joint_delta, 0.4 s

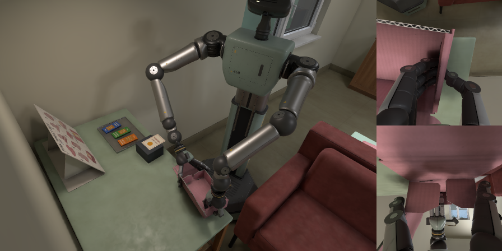R joints 66 40 -119 91 6 3 -27, 539 -31 821, 33 76 -57, -92 39 -1, 126, tips 0 -82 142, 23 85 143, 0 93 137, -23 92 137. L joints 81 8 -123 50 -58 14 24, 632 138 808, -2 0 -100, 41 91 0, 4, tips 0 12 142, 23 -8 145, 0 -10 145, -23 -11 144. Torso joints 813. Base. Camera 1218 288 1824, -66 -37 -65, -53 84 7

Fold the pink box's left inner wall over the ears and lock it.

R499500501500500498500500t500520508i500507495m500492505r500491506 L500500500500500500500496t500481491i500510496m500513495r500512495 B500500500
